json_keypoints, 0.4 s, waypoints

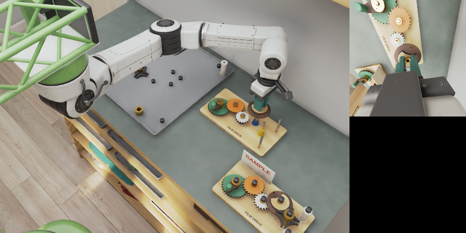R 832 -277 940, -1 0 -100, 100 -5 -1, 16. Base. Camera 87 -632 1916, 42 43 -80, 70 -71 -2
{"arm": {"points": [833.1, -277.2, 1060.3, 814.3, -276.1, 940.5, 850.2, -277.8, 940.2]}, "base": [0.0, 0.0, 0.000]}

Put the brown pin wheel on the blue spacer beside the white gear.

{"arm": {"points": [833.1, -276.9, 1054.3, 822.6, -277.0, 934.3, 842.6, -276.9, 934.3]}, "base": [0.1, 0.0, 0.000]}
